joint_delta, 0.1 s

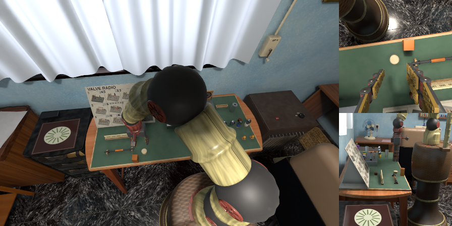R joints -32 8 39 101 0 31 44, 438 256 144, 0 0 -100, 21 98 0, 54. Torso joints 263. Base. Camera 47 179 959, 56 -13 -82, -23 -97 0

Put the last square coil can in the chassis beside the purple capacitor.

R444499505507505490555500 B500500500
